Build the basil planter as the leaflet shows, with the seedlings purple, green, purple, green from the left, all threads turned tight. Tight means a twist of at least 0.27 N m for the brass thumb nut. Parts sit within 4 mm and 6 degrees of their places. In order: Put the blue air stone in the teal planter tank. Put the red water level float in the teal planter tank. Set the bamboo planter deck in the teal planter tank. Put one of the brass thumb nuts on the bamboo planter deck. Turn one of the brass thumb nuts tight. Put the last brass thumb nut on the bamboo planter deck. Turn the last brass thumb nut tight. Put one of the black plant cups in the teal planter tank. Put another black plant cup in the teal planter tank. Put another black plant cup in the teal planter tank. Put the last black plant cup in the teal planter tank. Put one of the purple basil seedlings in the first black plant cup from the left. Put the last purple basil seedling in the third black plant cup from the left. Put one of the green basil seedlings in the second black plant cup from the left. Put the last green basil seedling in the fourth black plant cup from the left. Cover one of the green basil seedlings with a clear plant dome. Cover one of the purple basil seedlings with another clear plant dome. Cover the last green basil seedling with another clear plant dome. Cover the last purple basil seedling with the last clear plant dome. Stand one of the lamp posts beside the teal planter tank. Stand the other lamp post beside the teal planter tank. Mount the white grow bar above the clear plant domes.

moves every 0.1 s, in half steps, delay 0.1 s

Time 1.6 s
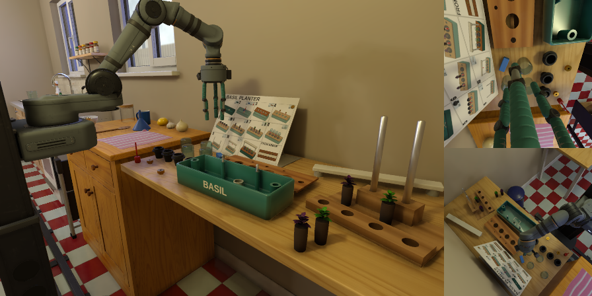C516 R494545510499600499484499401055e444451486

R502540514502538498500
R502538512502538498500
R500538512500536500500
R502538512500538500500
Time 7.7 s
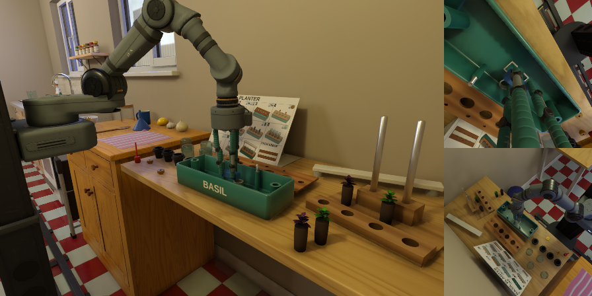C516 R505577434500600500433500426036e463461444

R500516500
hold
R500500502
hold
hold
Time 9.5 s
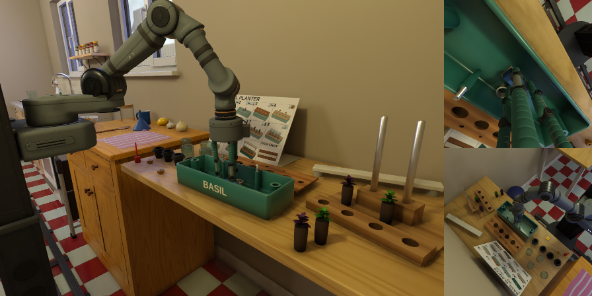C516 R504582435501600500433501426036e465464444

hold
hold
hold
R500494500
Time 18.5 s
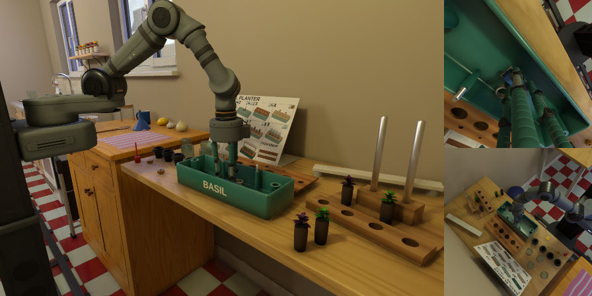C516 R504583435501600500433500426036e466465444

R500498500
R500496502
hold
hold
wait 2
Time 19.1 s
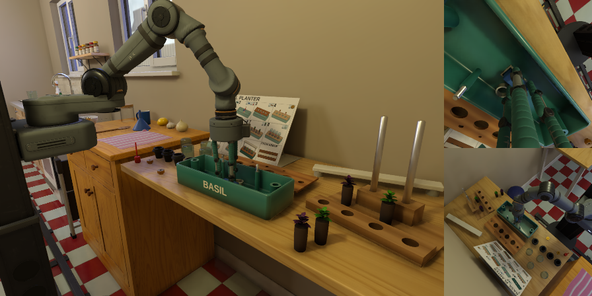C516 R504582435501600500433500426036e465464444

R500504500
R502508500
R502512500
R500500500
hold
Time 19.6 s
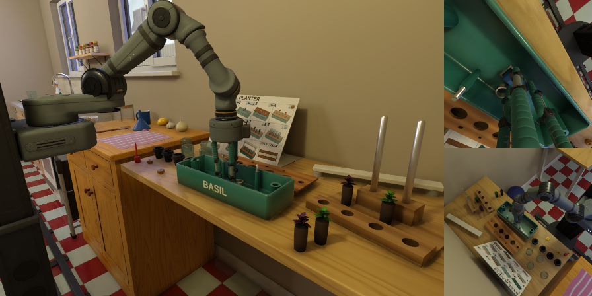C516 R504583435501600500433500426036e466465444

R502500500
hold
hold
hold
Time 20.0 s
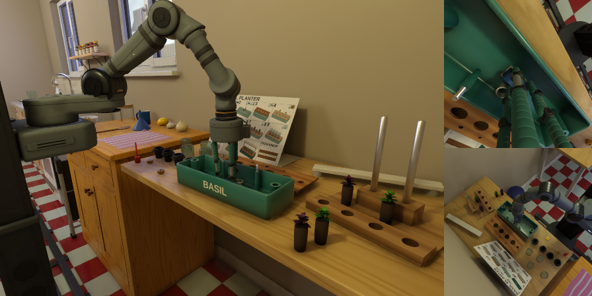C516 R504583435501600500433500426036e466465444

R502502500
R502504500
hold
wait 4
R502492500
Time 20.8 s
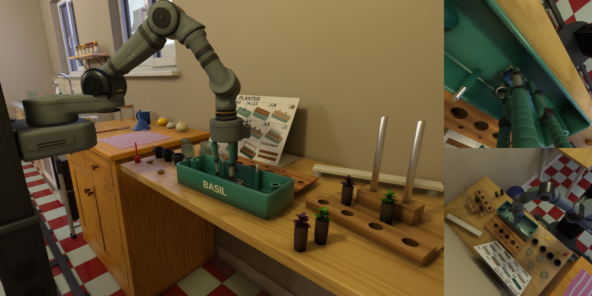C516 R504583435500600500433500426036e466465444

R502480502
R504476506500500502500
R506482508500496502500
R506492506500476500500
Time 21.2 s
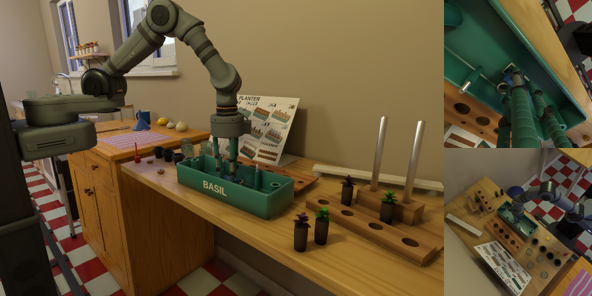C516 R505579436500600500434500425036e465463445

R502498502500452500500
R500500500500426500500
R500500500500408500500
R500500500500400500500
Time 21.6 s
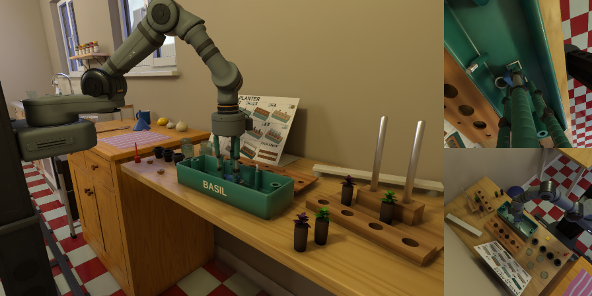C516 R505579436500600500479500402036e465462444

R500500500500396500500
R500500500500396500500
R500500500500398500500
R500500500500398500500
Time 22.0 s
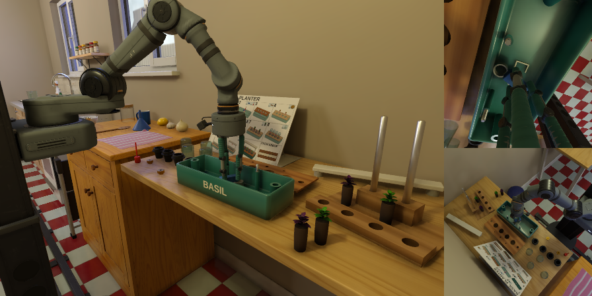C516 R505579436500600500545500411036e466462443

R500500500500396500500
R500500500500396500500
R500500500500398500500
R500500500500398500500
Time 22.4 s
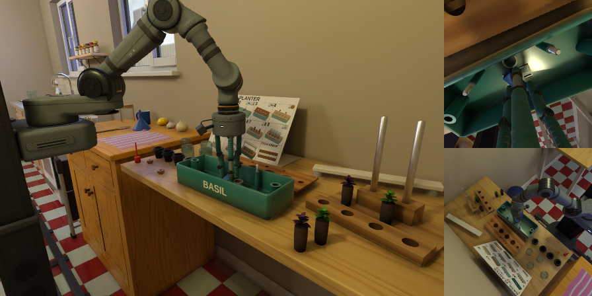C516 R506579436500600500597501477036e466461440

R500500500498396500500
R498500500500396498500
R500500500500400500500
R500500498500416500500
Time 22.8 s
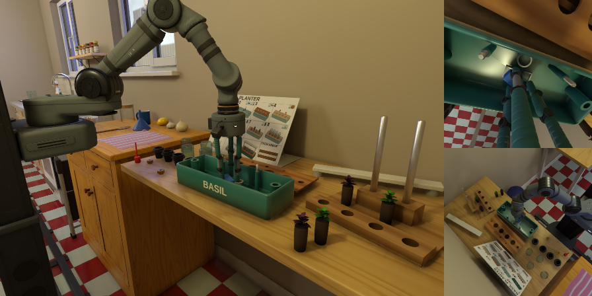C516 R505579436500600500590500543036e466461439

R500500500500438500500
R504504506500466500500
R508510510
R506516508500498500500
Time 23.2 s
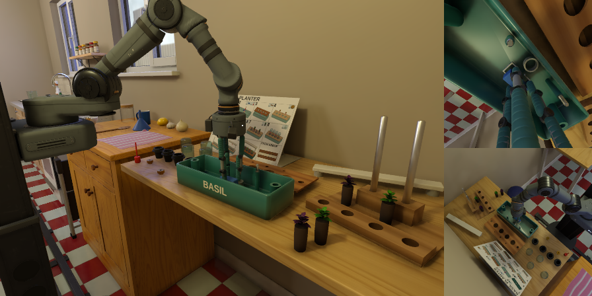C516 R506580437499600500567501574036e467462439

R502516502
R500510500
hold
hold
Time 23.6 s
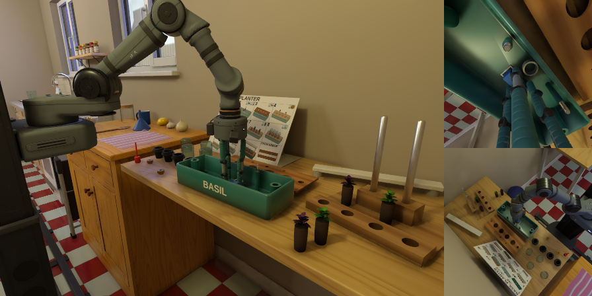C516 R507582438499600500567500574036e469463439

R500500500
R500504498
R498510498
R498512500
R500510500
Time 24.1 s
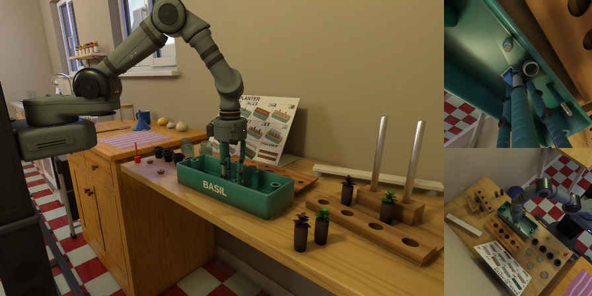C516 R506584437499600500567500574036e469464439

R500508500
R500506500
R500500500
hold
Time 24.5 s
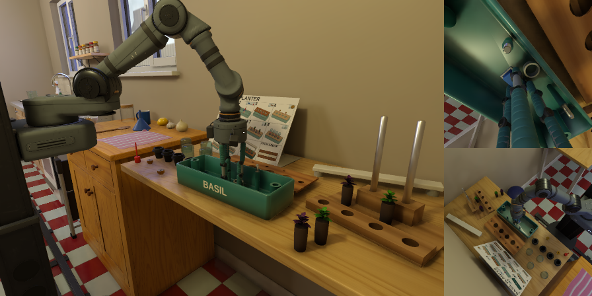C516 R506584438499600500567500574036e470465439

hold
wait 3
R500500500500500500514
hold
hold
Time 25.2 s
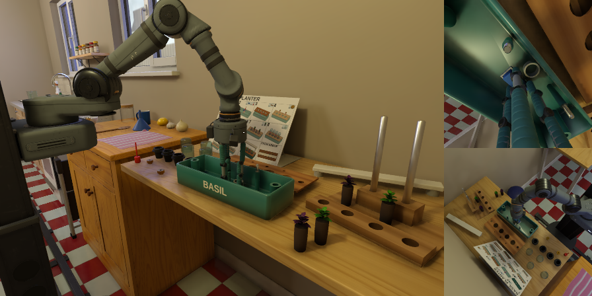C516 R506585438499600500567500574036e470465439

hold
hold
hold
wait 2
R500488500
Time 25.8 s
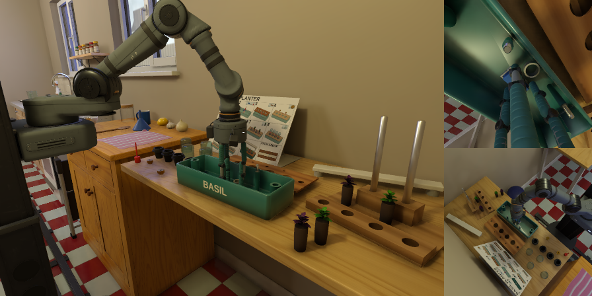C516 R506584438499600500567500574050e470465439

R500476500
R500474500
R500482500
R500490500
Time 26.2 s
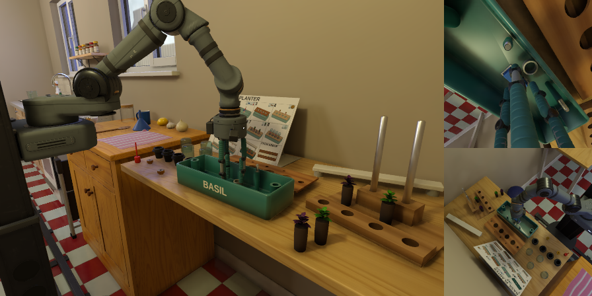C516 R506580438500600500567500574050e467462439

hold
hold
hold
R500496500
R500484500e502484500
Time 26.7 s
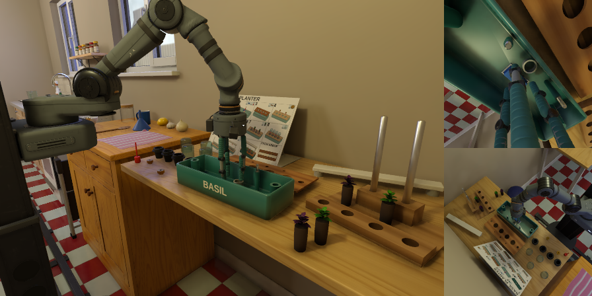C516 R506579438499600500567500574050e467461439

R500466500e502466500
R500454500e500456500
R500450500e496454500
R500452500e498456500
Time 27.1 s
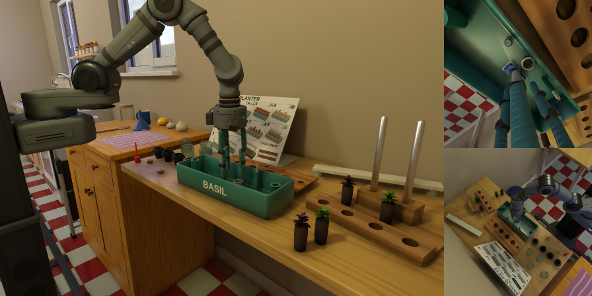C516 R506571438499600500567500574050e467452439

R500460500e502460500
R500476498e508472500
hold
hold
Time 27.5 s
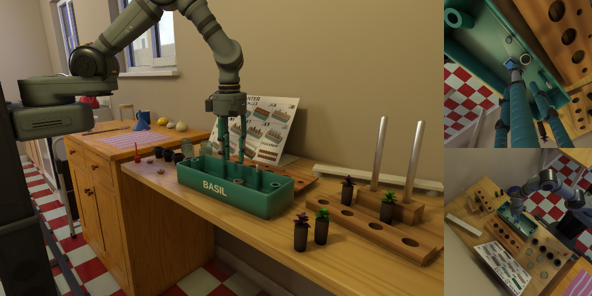C516 R506564437499600500567500574050e467446439

R500500502
hold
hold
B500498500
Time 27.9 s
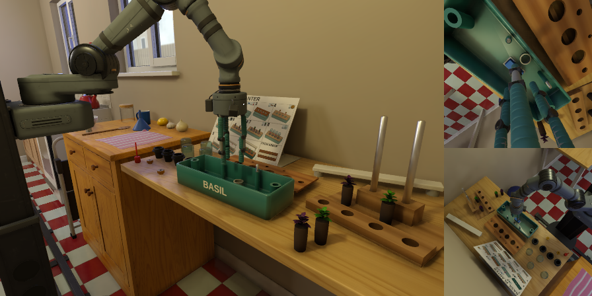C516 R506564438499600500567500574050e467446439

B500490500
B500478500
B500465500
B500454500
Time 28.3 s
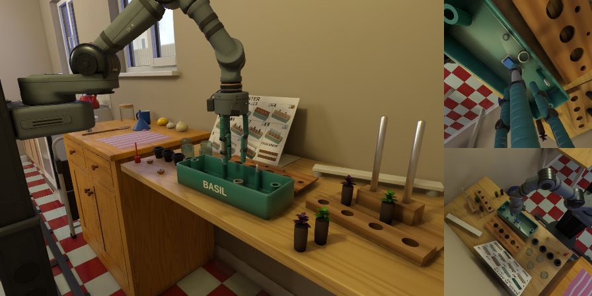C516 R510564434500600500567500574050e473446433

B500445499
B499439499
B499436500
B500435500
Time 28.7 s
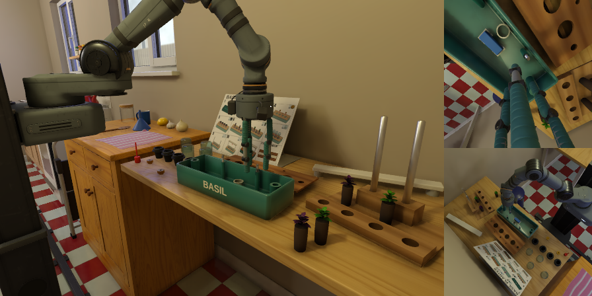C516 R525564418499600500567500574050e486446420

B500437499
B500441499
B500448500
B500456500
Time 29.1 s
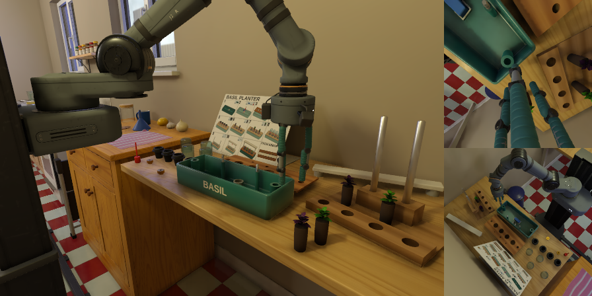C516 R545564398499600500567500574050e505446400

B500467500
B500479500
B500491500
hold
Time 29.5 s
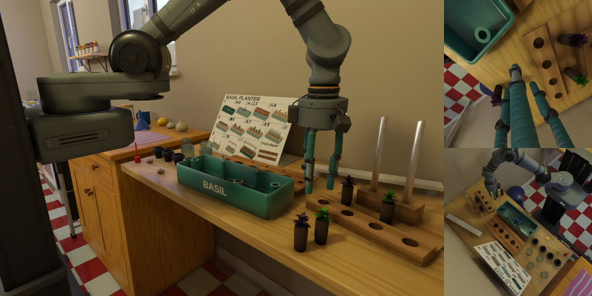C516 R556564387499600500567500574050e516446388

hold
hold
hold
hold
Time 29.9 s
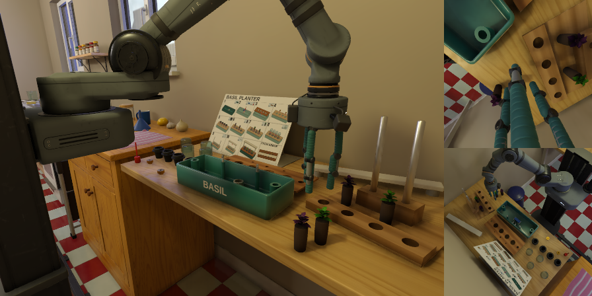C516 R555564387499600500567500574050e516446389

hold
hold
R482500514500500500476
R462500530
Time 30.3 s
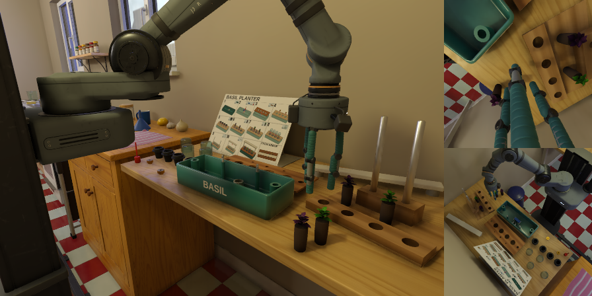C516 R555564387499600500567500574050e516446389

R441498551
R423496565
R415498571500502500500
R413498571
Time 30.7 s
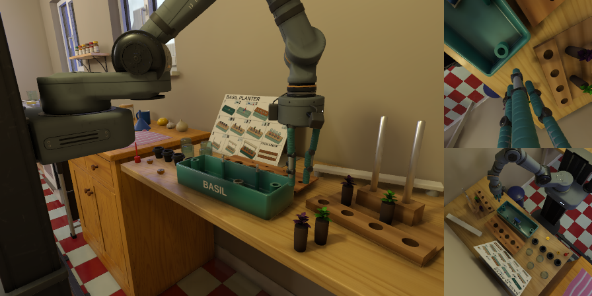C516 R544564397500600500567500574026e511441396

R413498569
R413498569
R413498571
R417498569
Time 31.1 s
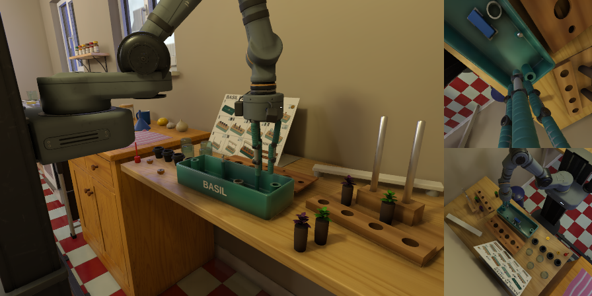C516 R525563412500600500568500573026e502435408

R437498553
R456500535500502502500
R468500526e486498514
R468500526e484500502
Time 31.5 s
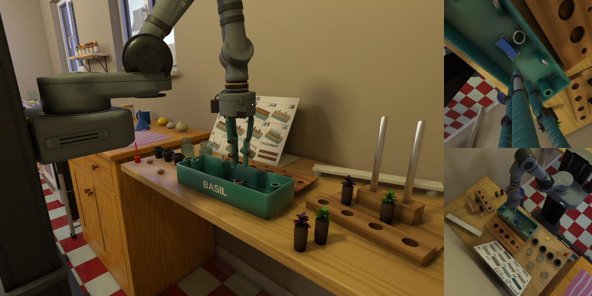C516 R511563424500600500569500573026e496432418

R464500526e478500502
R450498537502500502500e468500512
R433498555e454498527
R421498567e444500537
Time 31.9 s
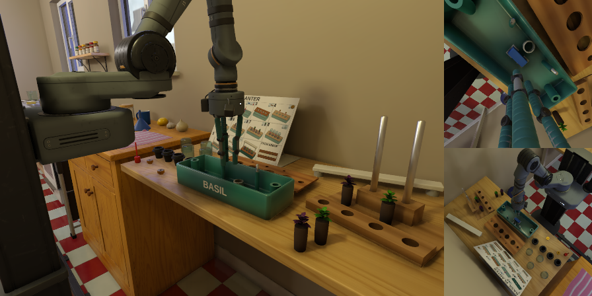C516 R503563430500600500569500572026e490432421

R415498571e441500543
R413496571e436502535
R411496571502502502500e436504533
R409498571e438508529
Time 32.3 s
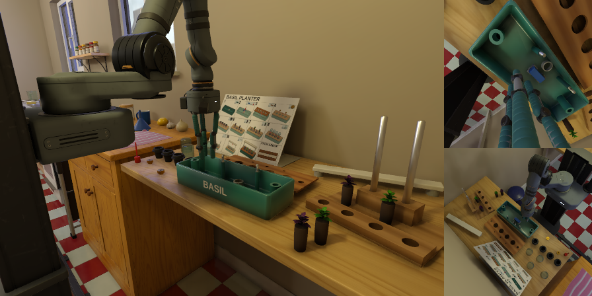C516 R486562445501600499569500573026e477432430

R411498573e442514525
R411496571e444514527
R411496571500500504500
R411498573
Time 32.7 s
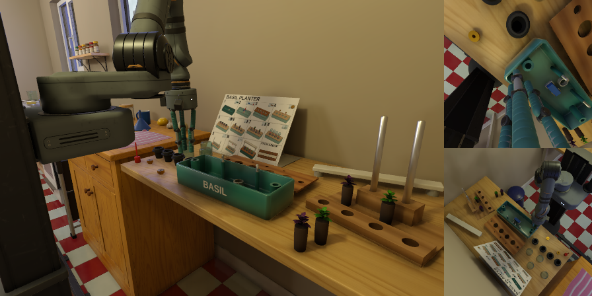C516 R465561462501600500570500572026e461434439

R413500573
R413498571
R411496569502502502500
R413496571
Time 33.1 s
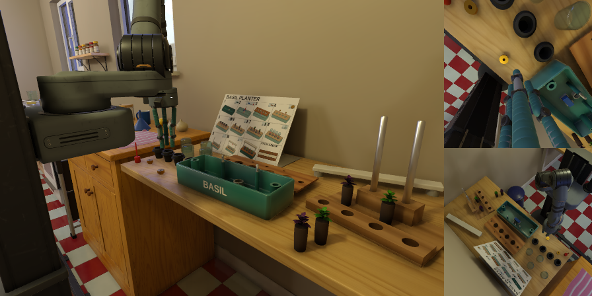C516 R448561476500600499570500572026e452436448

R415498571
R413498571
R413498571
R413496569
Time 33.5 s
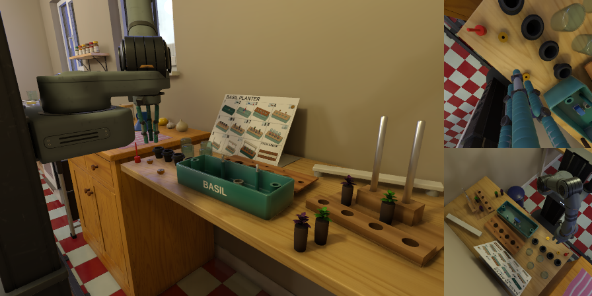C516 R427561494500600500570500571026e437441461

R415496569500502500500
R423502563
R435510553
R456518537
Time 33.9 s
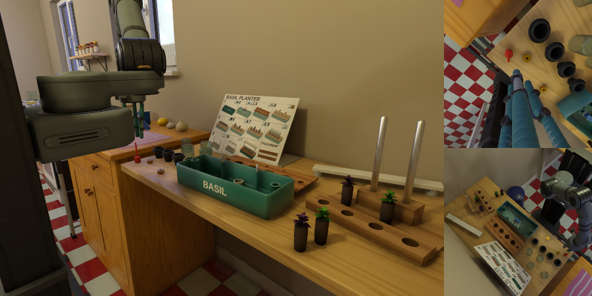C516 R412560507500600499571501570026e428445469

R478524518
R494520506
hold
R502502500
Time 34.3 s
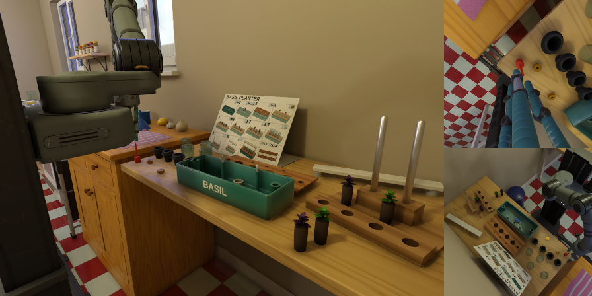C516 R405565512500600499571500570026e423450474

hold
hold
R508506506
R516514510502500500500
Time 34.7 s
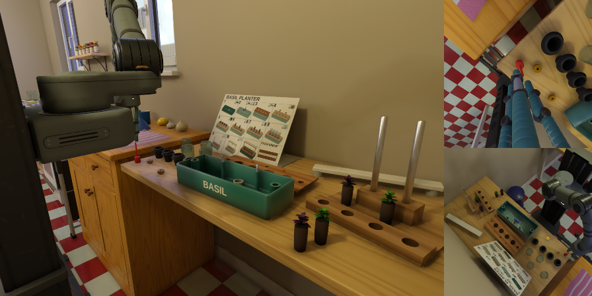C516 R406565512500600500571500570026e423450473

R516528510
R508538506
R502534502
R500522500
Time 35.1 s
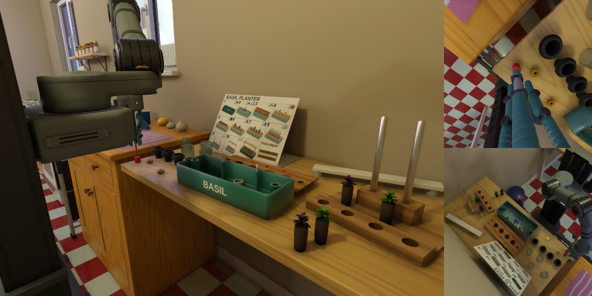C516 R408570514500600500571500570026e424454476

R500510500
hold
hold
R500500500500500500474
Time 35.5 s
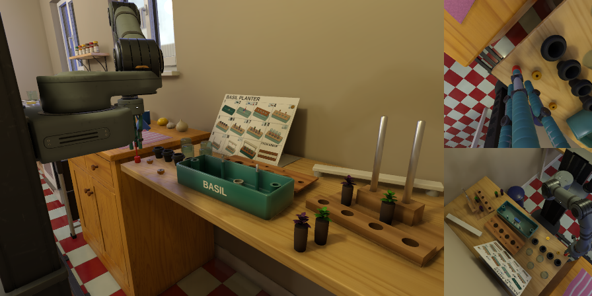C516 R408574514500600500571500570026e424456477

hold
hold
hold
hold
